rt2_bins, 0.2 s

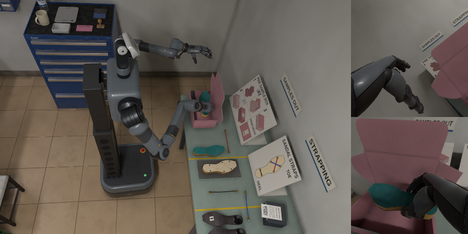R 573 42 148, 14 53 -84, 98 -20 3, 43, tips 17 16 124, 26 75 125, 6 76 125, -14 42 57. L 596 340 302, 63 -16 -76, -74 20 -65, 96, tips 17 13 122, 29 -106 123, 6 -107 125, -18 -107 121. Base. Camera 79 -969 1543, 16 55 -82, 98 -15 9

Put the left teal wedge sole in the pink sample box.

0 134 137 128 129 128 141 181 128 128 128 128 128 128 128 128 128 128 128 128 128 128 128 128 128 128 0 128 128 128 128 128 128 128 128 128 128 128 128 128 128 128
